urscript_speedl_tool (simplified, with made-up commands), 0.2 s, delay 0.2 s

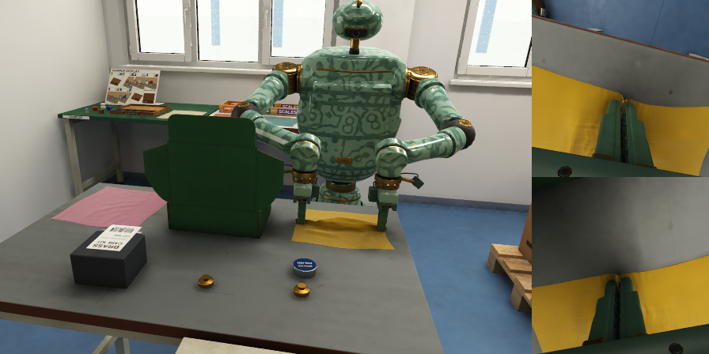R 114 501 1024, 0 100 -1, 15 1 99, 2. L 337 500 988, 0 100 -1, -16 -1 -99, 3. Base. Camera 1296, 1 34 94, 100 -2 0

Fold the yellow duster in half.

right: speedl(in_tool([0.001, -0.070, -0.203, 0.42, 0.01, 0.00]), a=5)
right: rq_move(255)
left: speedl(in_tool([-0.001, 0.068, -0.202, -0.42, -0.02, 0.00]), a=5)
left: rq_move(243)
set_base([0.000, 0.000, 0.00])
